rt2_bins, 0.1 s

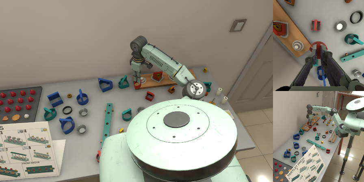R 723 -28 165, 0 0 -100, -81 58 0, 12. Base. Camera -55 132 969, 64 -13 -76, -18 -98 1

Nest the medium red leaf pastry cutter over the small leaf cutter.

0 135 110 128 128 128 139 234 128 128 128
